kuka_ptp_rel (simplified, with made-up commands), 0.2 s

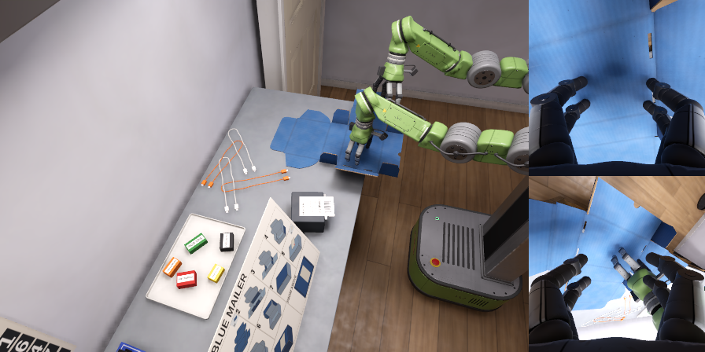R joints -4 -1 80 40 85 -150 -40, 548 -76 176, 5 37 -93, -45 84 31, 80, tips 19 -48 147, 18 48 146, -18 48 146, -18 -48 146. L joints -16 24 35 45 47 -131 -41, 600 53 29, 0 1 -100, 26 97 1, 81, tips 19 48 147, 18 -49 147, -18 -48 146, -18 49 146. Torso joints 685. Base. Camera 579 966 1036, 27 -55 -79, -94 -32 -9

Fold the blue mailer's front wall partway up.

R: PTP_REL {A1 -4.12, A2 -7.08, A3 1.26, A4 7.89, A5 -10.47, A6 0.65, A7 -15.42}
R: GRIP(79.8)
L: PTP_REL {A1 0.50, A2 5.72, A3 -3.55, A4 -5.12, A5 -2.63, A6 4.59, A7 8.15}
SET_torso({t1 -1.9})
